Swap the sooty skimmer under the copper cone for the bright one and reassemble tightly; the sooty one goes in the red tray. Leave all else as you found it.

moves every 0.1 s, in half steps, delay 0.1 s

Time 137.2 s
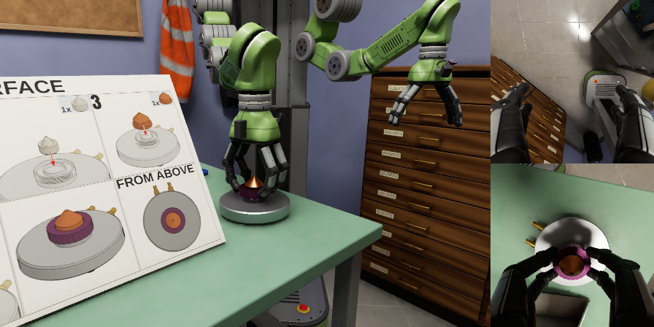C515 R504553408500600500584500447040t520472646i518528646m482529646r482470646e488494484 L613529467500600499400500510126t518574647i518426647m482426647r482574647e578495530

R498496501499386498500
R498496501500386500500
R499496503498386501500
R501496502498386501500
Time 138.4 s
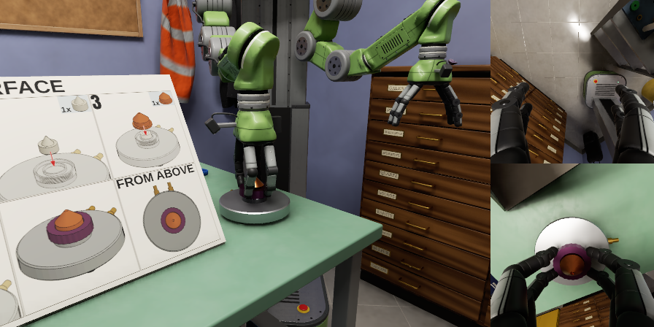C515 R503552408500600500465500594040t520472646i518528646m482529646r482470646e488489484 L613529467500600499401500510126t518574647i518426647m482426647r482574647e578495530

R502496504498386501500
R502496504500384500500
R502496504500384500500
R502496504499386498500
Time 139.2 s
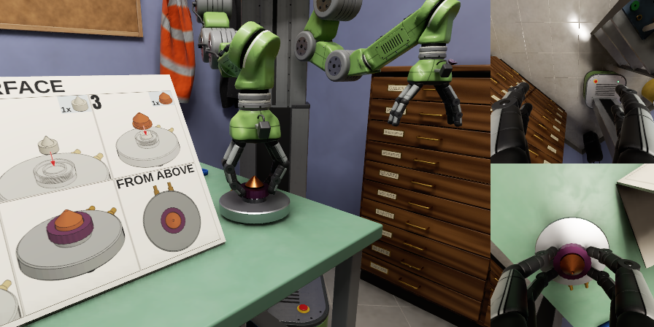C515 R503552408500600500403499477044t520470646i518530646m482531646r482469647e488485484 L613529467500600499400500510126t518574647i518426647m482426647r482574647e578495530

R499498503502504499500t500499500i500501500m500501500r500498500
R499498503500520500500t500497500i500501500m500502500r500498500
R499498503500548500500t499493500i500506500m500505500r500494500
R498500505500582500500i500507500m500506500
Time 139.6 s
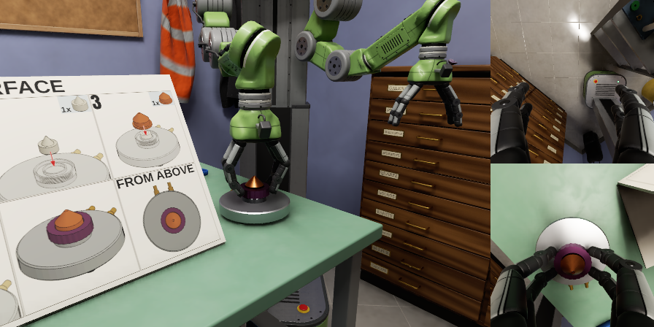C515 R504552408500600500401500483048t520468646i518532646m482534647r482467647e488484484 L613529467500600499400500510126t518574647i518426647m482426647r482574647e578495530

R497498504499606498500i500507500
R497498504499614498500i500502500m500502500
R498498501500614500500
R499500503500614500500t499500501m500499500
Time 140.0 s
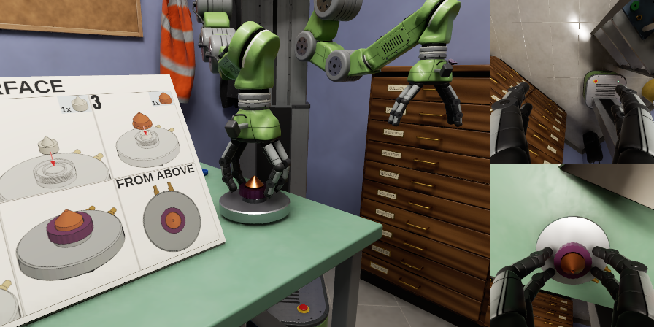C515 R504552408500600500417500556060t519463646i518539646m482538647r482463647e488487485 L613529467500600499400500510126t518574647i518426647m482426647r482574647e578495530

R499498503500614500500
R497498504502614499500
R498498501500614500500
R497500504500614500500
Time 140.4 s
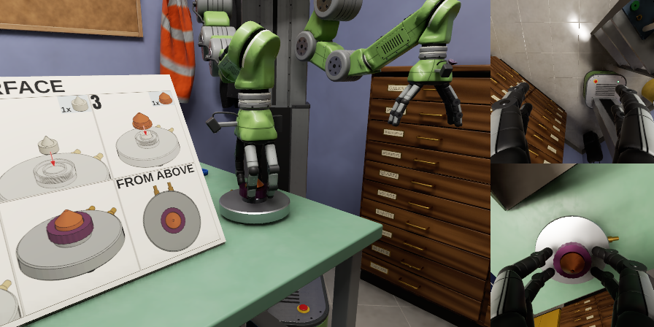C515 R504552408500600500486500599059t518463647i518538646m482538647r482463647e488489484 L613529467500600499400500510126t518574647i518426647m482426647r482574647e578495530

R499498503500612500500
R499498503500614500500
R499498503500614500500
R497500504500614500500
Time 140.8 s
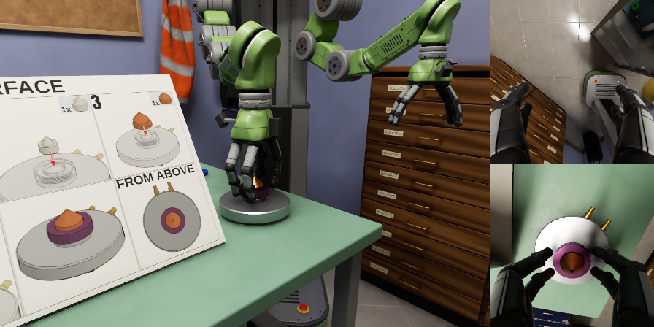C515 R504552408500600500564500577059t518463647i518538646m482538647r482463647e488491484 L613529467500600499400500510126t518574647i518426647m482426647r482574647e578495530

R498496501500614500500
R499498503499614498500
R497498504499614498500
R497500504502614499500
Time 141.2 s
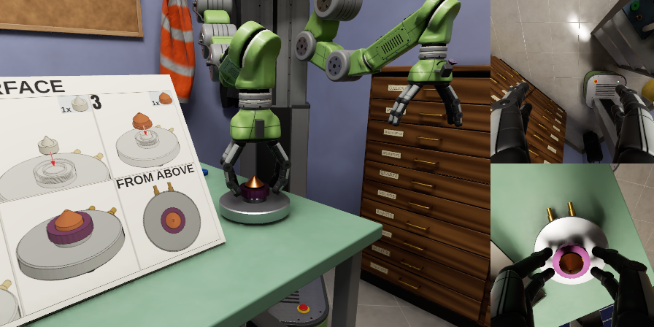C515 R504552408500600500600500505059t518463647i518538646m482538647r482463647e488493484 L613529467500600499400500510126t518574647i518426647m482426647r482574647e578495530

R499498503502614499500
R499498503500614500500
R499498503500598500500t500506500i500494500m500494500r500506500
R497498504500568500500t500511500i500489500m500489500r500511500
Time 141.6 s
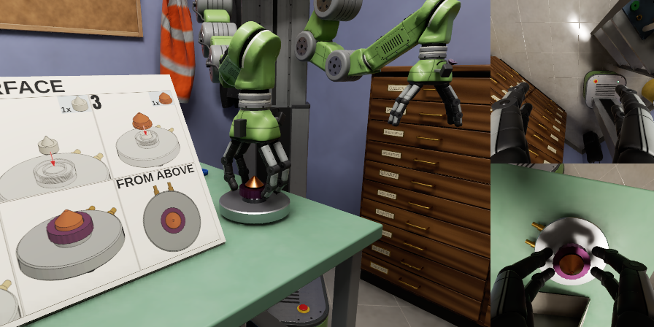C515 R504552408500600500572500430059t518463647i518538646m482538647r482463647e488493484 L613529467500600499400500510126t518574647i518426647m482426647r482574647e578495530

R496496502499538498500t500511500i500488500m500488500r500512500
R497498504500516500500t500503499i500495499m500495499r500505499
Rt500512496i500484496m500483495r500517495
Rt500521492i500471489m500470489r500530489
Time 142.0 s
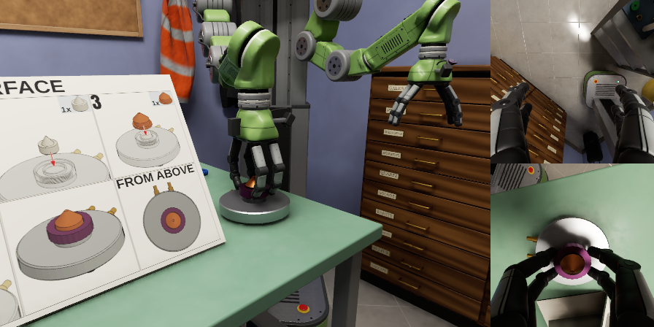C515 R503552408500600500552500415046t518470647i518531647m482531647r482469647e488494484 L613529467500600499400500510126t518574647i518426647m482426647r482574647e578495530

Rt500524491i500466487m500465486r500535486
R499498503499474498500
R499498503497430499500r500533487
R499498503498398501500
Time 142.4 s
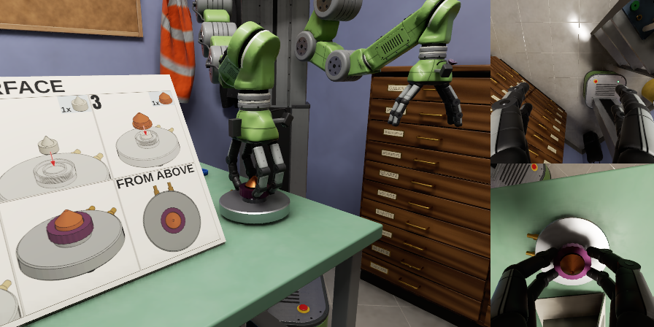C515 R503552408500600500563500422041t519472646i518529646m482529646r482471646e488494484 L613529467500600499401500510126t518574647i518426647m482426647r482574647e578495530

R501498502500388500500
R501498502500386500500
R499498503499386498500
R499498503500386500500
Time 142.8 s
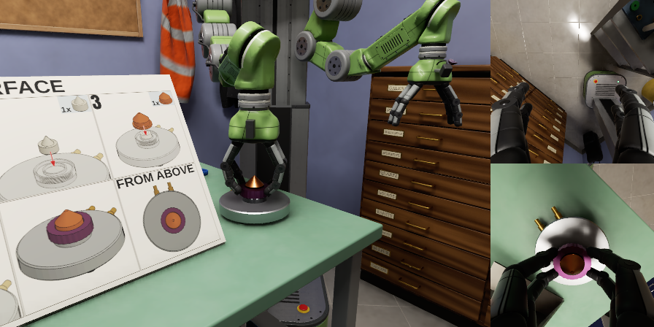C515 R503552408500600500600500493041t519472646i518529646m482529646r482471646e488493484 L613529467500600499400500510126t518574647i518426647m482426647r482574647e578495530

R501498502500386500500
R501498502500384500500
R501498502499386498500
R501498502499386498500
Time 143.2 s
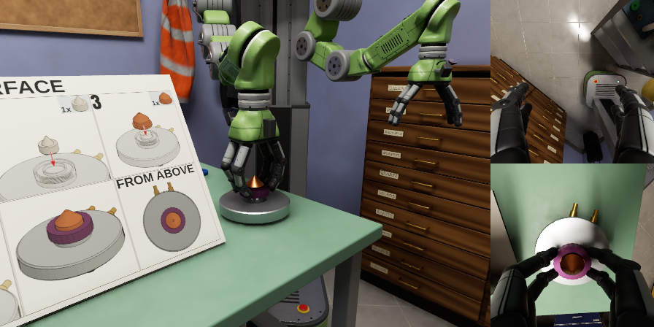C515 R503552408500600500573500569041t519472646i518529646m482529646r482471646e488491484 L613529467500600499401500510126t518574647i518426647m482426647r482574647e578495530

R501498502500384500500
R502498504500384500500
R502498504499386498500
R500498504499386498500
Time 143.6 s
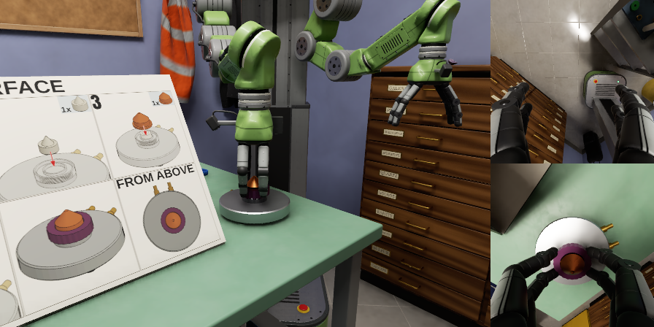C515 R503552408500600500497500600041t519472646i518529646m482529646r482471646e488490484 L613529467500600499400500510126t518574647i518426647m482426647r482574647e578495530

R500498504500386500500
R502498504500386500500
R500498504500386500500
R500498504499386498500
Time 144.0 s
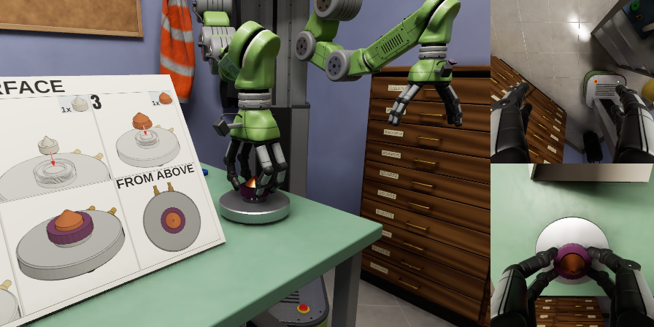C515 R503552408500600500424500565041t519472646i518529646m482529646r482471646e488488484 L613529467500600499400500510126t518574647i518426647m482426647r482574647e578495530

R500498504500386500500
R500498504500402500500t500511497i500482495m500482495r500518495
R500498504500432500500t500499500i500499500m500499500r500500501
R499498503500464500500i500501500m500501500r500499500e498484496
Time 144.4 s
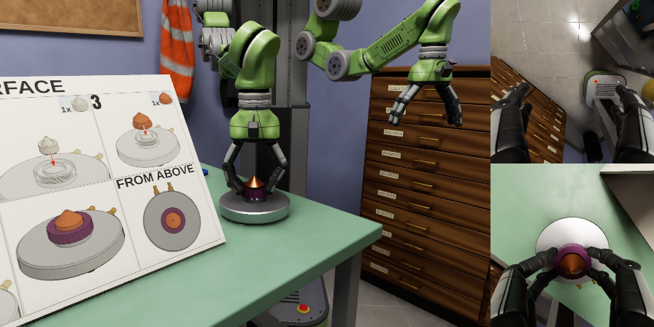C515 R503552408500600500400500497042t519472646i518530646m482530646r482471646e488486484 L613529467500600499400500510126t518574647i518426647m482426647r482574647e578495530

R499498503500486500500t500498500i500501500m500501500r500499500
R499498503500504500500t500498500i500501500m500501500r500499500
R497498504499520498500t500498500i500502500m500502500r500498500
R497498504499548498500t499493500i500505500m500505500r500494500
